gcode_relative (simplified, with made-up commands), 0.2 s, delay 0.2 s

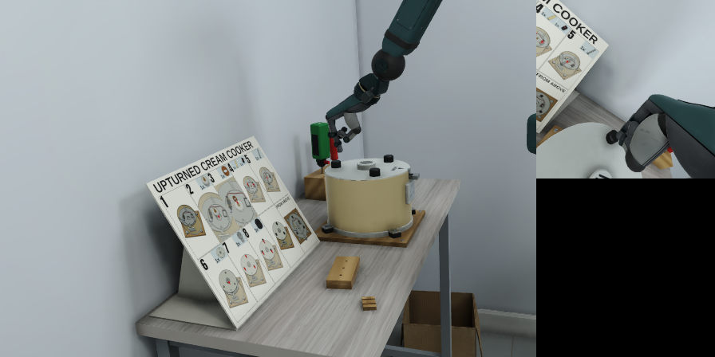R 300 -497 208, 3 -7 -100, 41 -91 8, 0, tips 21 44 80, 17 48 125, 6 44 74. Base. Camera 1092 635 499, -44 -86 -25, -87 48 -10

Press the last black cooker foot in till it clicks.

G91 G1 X-0.4 Y-1.2 Z-10.7 A-0.1 B-0.2 C-0.2 S0.0
